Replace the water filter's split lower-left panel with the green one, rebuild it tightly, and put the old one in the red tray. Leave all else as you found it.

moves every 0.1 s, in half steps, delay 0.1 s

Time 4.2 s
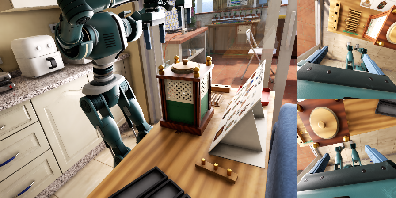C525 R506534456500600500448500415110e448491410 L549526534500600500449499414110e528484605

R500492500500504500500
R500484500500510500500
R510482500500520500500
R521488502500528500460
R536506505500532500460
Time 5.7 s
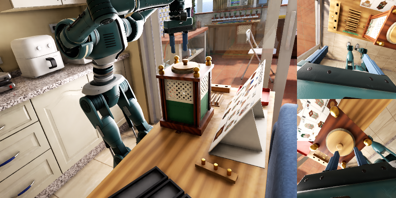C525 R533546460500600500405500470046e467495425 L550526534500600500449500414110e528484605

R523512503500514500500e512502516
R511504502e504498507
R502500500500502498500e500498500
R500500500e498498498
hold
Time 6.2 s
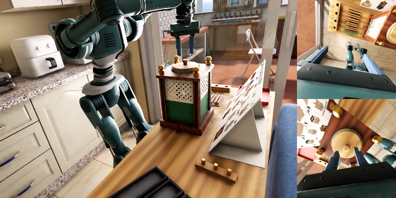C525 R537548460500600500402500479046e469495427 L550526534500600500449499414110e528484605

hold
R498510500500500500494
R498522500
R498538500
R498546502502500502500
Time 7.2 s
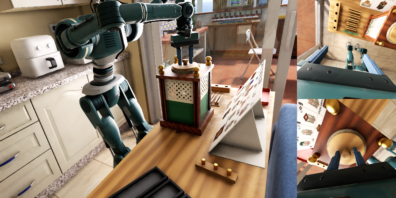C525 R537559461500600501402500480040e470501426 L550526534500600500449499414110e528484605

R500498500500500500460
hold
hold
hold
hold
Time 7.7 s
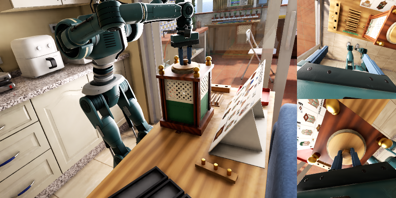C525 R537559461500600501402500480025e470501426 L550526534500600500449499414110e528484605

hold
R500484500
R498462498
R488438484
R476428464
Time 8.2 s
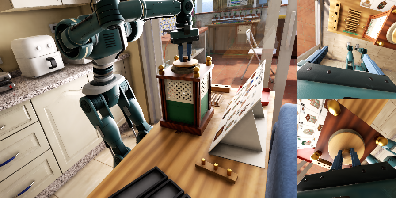C525 R536554460500600501402500479024e470499426 L550526534499600500449499414110e528484605

R460448437
R446478415
R439498404e428496437
R437502405
R438504407
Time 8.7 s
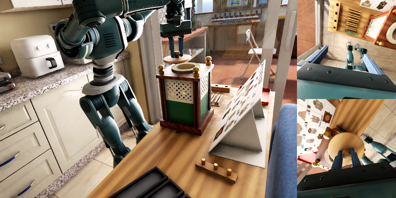C525 R524545441500600501402500480024e456495414 L550526534499600500449499414110e528484605

R438508407
R436518411
R433532416
R432546426e424524467
R433558434e425524473
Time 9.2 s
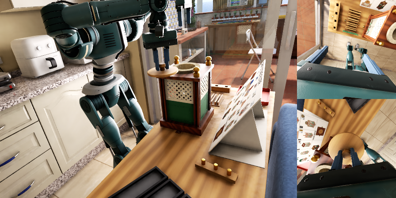C525 R508550417500600501402500480024e436499401 L550526534499600500449499414110e528484605

R433568444e428532476
R434576450
R435580454
R437580454
R438578456
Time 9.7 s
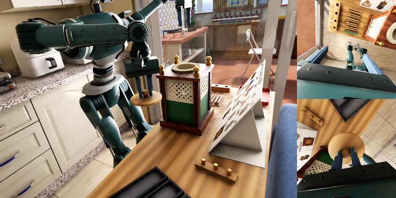C525 R491570403499600501402500479024e417508395 L550526534499600500449499414110e528484605

R435580454
R435580454500500498500
R435580454
R435578454
R437578454
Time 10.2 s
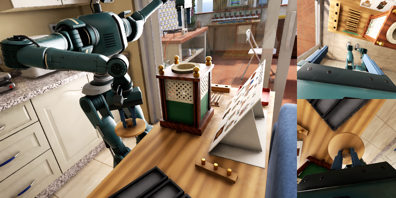C525 R474591390500600501402501479024e402517394 L550526534500600500449499414110e528484605

R438582456e468518505
R442584459e480514504
R457586470
R474584481
R486570491
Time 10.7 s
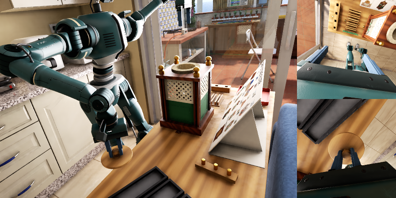C525 R460614380500600501402500479024e395522395 L549526534500600500449500414110e528484605

R495548497
R500524500
hold
hold
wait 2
R504508497500502502500
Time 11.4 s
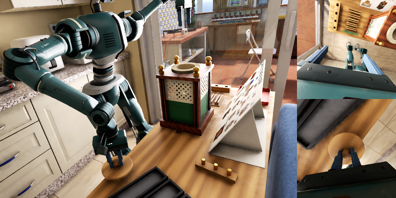C525 R459622379500600500402500479024e398525395 L550526534500600500449499414110e528484605

R505516495
R505522495
R504522497
R502520500
R500516500500500500516
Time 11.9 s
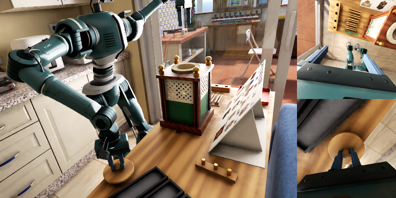C525 R460627378499600501402500480024e401527394 L550526534500600500449499414110e528484605

hold
hold
hold
hold
hold
R500486500500506500500
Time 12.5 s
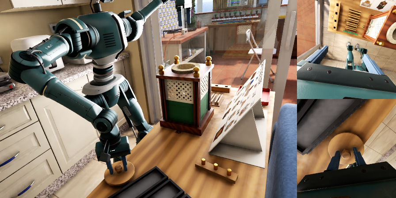C525 R460629378499600501402500480040e402528394 L550526534500600500449499414110e528484605

R500468500500514500500
R502442500500524500500
R504422501500532500500
R512414510500538500500
R521420520500538502506e486474501
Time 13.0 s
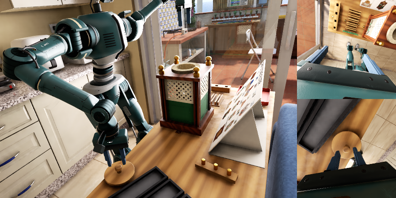C525 R460617378500600501400500496040e397524395 L550526534500600500449499414110e528484605

R534426534500538502500e504478497
R544432542500538502500e516482499
R549434547500540500500e524480497
R551436547500540500500e532478495
R551436547500540500500
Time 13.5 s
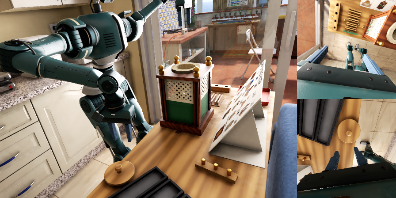C525 R469598387500600501405500531046e398519395 L550526534499600500449499414110e528484605

R551436549500540500500
R551436549500538500500
R551436549500538502500
R551434547500540500500
R551436547500540500500
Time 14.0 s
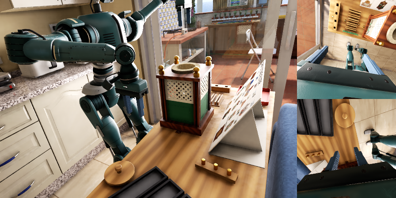C525 R482580400500600500422500563046e408513394 L550526534500600500449500414110e528484605

R551436547500540500500
R551436547500538500500
R551436547500538500500e556462513
R551438549500540500500e557460517
R553444550500540500500e559464520
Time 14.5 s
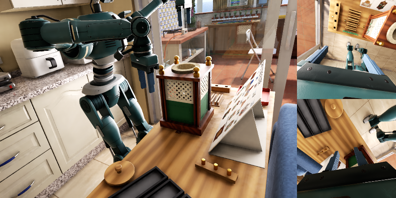C525 R496563413500600500449500586046e422505396 L550526534500600500449500414110e528484605

R556452552500540500500e562468524
R560462553500538500500
R563472556500538500500
R566484560500540500500
R568492563500540500500
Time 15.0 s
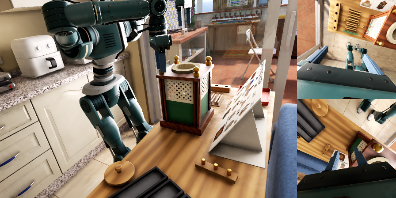C525 R510552427500600500483500598046e439497403 L550526534500600500449500414110e528484605

R570496563500538500500
R570498563500538498500
R564502560500538498500
R556508552500536500500
R535518531500528500500e535500531
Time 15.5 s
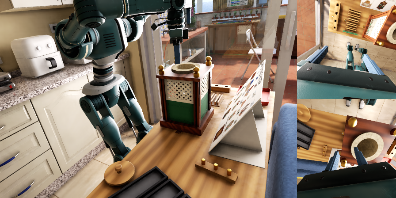C525 R529551446500600500522500598046e461495418 L550526534500600500449500414110e528484605

R515526511500520500500
R502518502
R500508500
hold
hold
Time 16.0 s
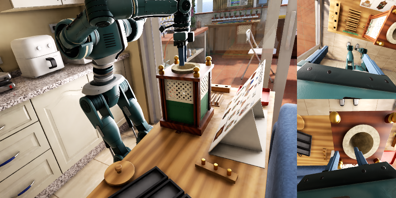C525 R533555448500600500533500594046e463496420 L549526534500600500449500414110e528484605

R500510500500500498494
R500520500
R498534498
R498542498
R500540498
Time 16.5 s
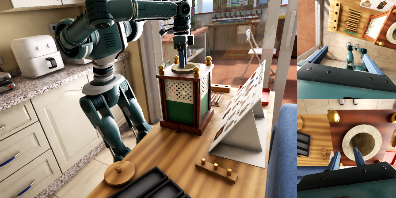C525 R533558448501600500533500594040e463497419 L550526534500600500449499414110e528484605

R500528498
R500514500
hold
hold
R500500500500500500460
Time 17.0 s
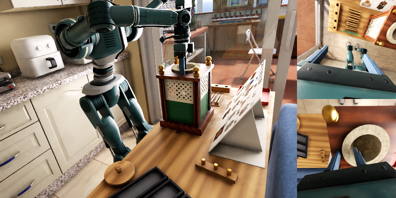C525 R533565448501600500533500594040e464500418 L550526534500600500449499414110e528484605

hold
hold
hold
hold
hold
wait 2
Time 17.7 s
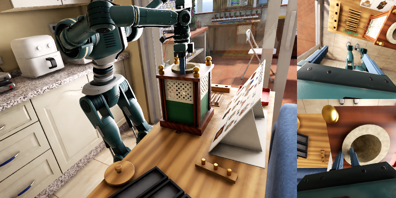C525 R533565448501600500533500594020e464500418 L550526534500600500449499414110e528484605

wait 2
R500484500
R500464500
R502430502
R502404498
R494398489
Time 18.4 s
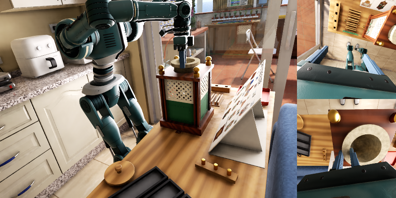C525 R533556448500600499533501594020e463497419 L550526534499600500449499414110e528484605

R484408473
R466446446
R451480422
R440502410e430502447
R440502408e429504452
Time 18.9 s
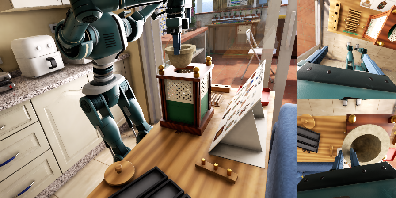C525 R525541435500600499533501594020e454491414 L550526534499600500449499414110e528484605

R441504414e432510457
R441510414e433516461 L500502500500500500460
R442524420e433522465 L496506489500504500460
R442540426e436528466 L489514476500512500460
R443560440e439534470 L478526455500522500460
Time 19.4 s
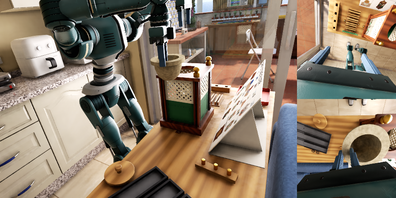C525 R508547410500600499533501594020e433496401 L549527532499600500446499416089e529483603

R447574452e446536475 L472538436500528500460
R451584463e453540479 L468544427500534500466
R455588469e457540482 L466544423500536500500
R455590473e460540486 L466546423500536500500
R456588474e463536489 L465546421500536500500
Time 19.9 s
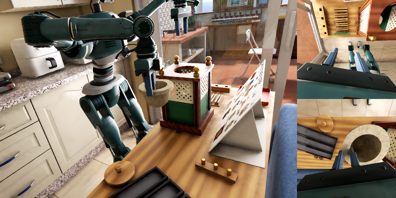C525 R495570399500600499533501594020e420506395 L541538513500600501423500436045e534481587

R456588474e463536491 L466546423498536500500
R456590474e466536493 L466544423498536500500
R458590474e474534495 L468542425500534500500
R461592478e479534496 L469540429500532500500
R472588483e493534497 L476530446498524500500
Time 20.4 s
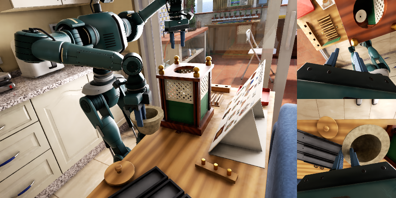C525 R485592392500600499533501594020e414513394 L533549495500600501408500460046e537482570

R484580491e506530499 L485520466498516498500
R493562497e512522500 L493510485
R498542498502500500500e512514500
R500518502
hold
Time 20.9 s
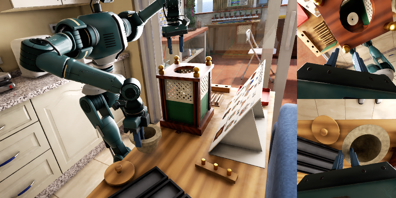C525 R482610390500600499533501594020e415520394 L530553488500600500405500470046e538484561

L500500502
hold
hold
R500496500504500499500
R498502500
R498512500504500499500
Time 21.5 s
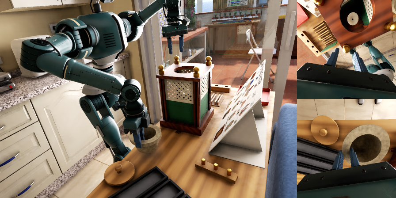C525 R482610390500600500533500594020e415520394 L531553488500600500405500469046e538484561

R498518500504500499500
R498520502504500499500
R498518502
R500514502
R500510500500500500520
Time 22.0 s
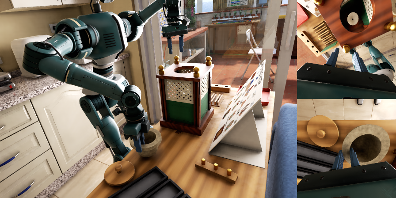C525 R482616390500600501533499594020e416523394 L531553488500600500405500469046e538484561

R500504500
hold
hold
hold
hold
hold
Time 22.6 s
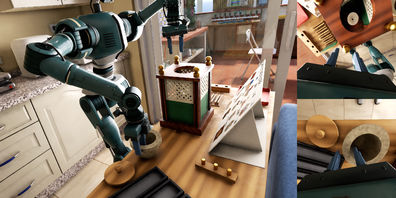C525 R482616390500600501533499594040e417523394 L531553488500600500405500469046e538484561

hold
R500488500500506500500
R500470500500512500500
R500442500500520500500
R502424502500528500506
R509414504500534500500
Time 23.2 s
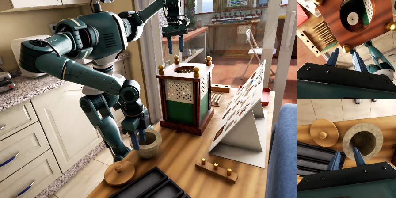C525 R482608390501600501544499590040e414521394 L531553488500600500405500469046e538484561

R514416509500536502500
R528420519500538502500e511468502
R542426526500536502500e531464504
R552430532498536500500
R554432534498536500500
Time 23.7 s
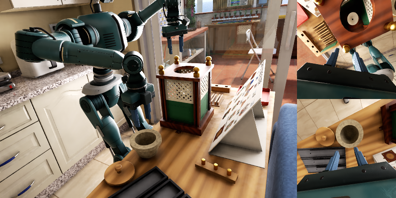C525 R489587395501600501570499571046e414513394 L530553488500600500405500469046e538484561

R556432535500536500500
R556434535500536502500
R556434535500536502500
R556434535500536500500
R556434533500536500500
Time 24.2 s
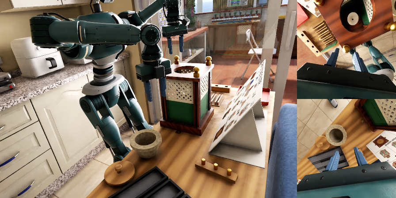C525 R503569405500600500590499544046e427505397 L531553488500600500405500469046e538484561

R556436535500536500500
R559444539500536500500
R562454540500536500500
R566464541498536500500e565474539
R567474545498536500500e569478545
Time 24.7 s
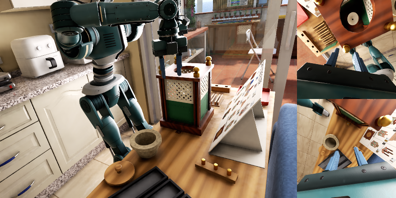C525 R519554415501600500599499512046e442498404 L531553488500600500405500469046e538484561

R572486550500536500500
R574494552500536500500
R574500552500536500500
R569502549500534500500
R553502538500526500500
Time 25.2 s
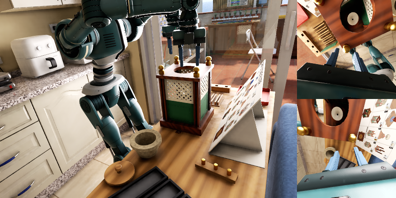C525 R537551429500600500598500479046e461496418 L531553488500600500405500469046e538484561

R536500523500522500500
R517500511500544500500
R505500503500572500500
R500500500498586498500
R500500498498582500500
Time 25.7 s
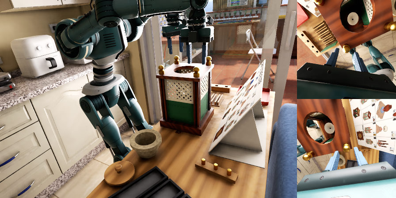C525 R544551433500600500574500433046e469496426 L531553488500600500405500469046e538484561

R500500498500554500500
R500500500
hold
hold
R500512500500500500494 L500512500500502500494
R500528500 L500528500500504502500
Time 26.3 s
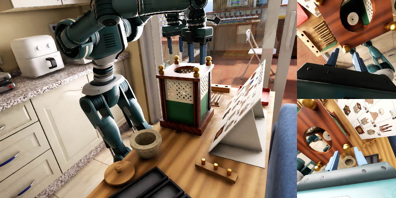C525 R544551433500600500556500417046e469496426 L531553488500600500405500470046e538485561

R498546498 L500546500500504502500
R498552498500502500500 L500552502500504500500
R498546500 L500548502500504500500
R498534500 L500534500500504500500
R500518500 L500520500
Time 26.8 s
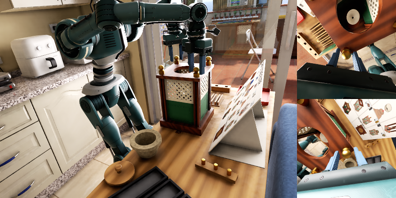C525 R543562433500600500555500417041e469500424 L531563488500600500404500473040e540489560

hold
hold
R500500500500500500460 L500498500500500500460
hold
R500500500 L500500500
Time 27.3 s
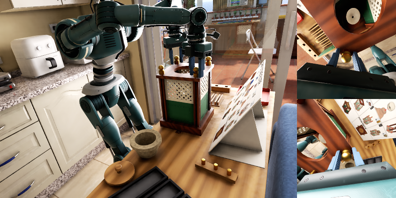C525 R543564433500600500555500417031e469501424 L530566489500600501403500474040e540491559

hold
hold
hold
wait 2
R500500500500454500500 L500500500500454500500e493484497
R500500500500408500500 L500500500500408500500
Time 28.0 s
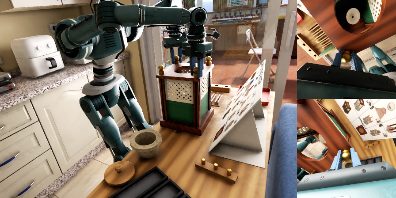C525 R543564433500600500564500423026e469502424 L531566488500600500407500463026e540489559

R500500500500386500500 L500500500500386500500
R500500500502386500500 L500500500500386500500e487476495
R500500500502386500500 L500500500500386500500
R500498500502384500500 L500502500500384500500e484472491
R500498500500384498500 L500502500500384500500
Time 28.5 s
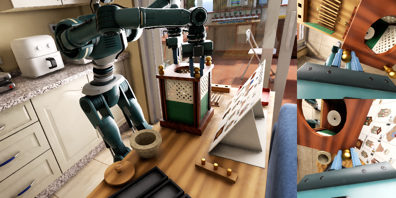C525 R543564433500600500600500506026e469504423 L531566489499600500474500403026e537484558

R500498500502386498500 L500502500500386500500
R500498500502386500500 L500502500502386500500e479470486
R502498502502386500500 L500502500502386500500e483478489
R500498502502384498500 L500502500502384500500e491488494
R500498502502384498500 L500502500502384500500e500500498
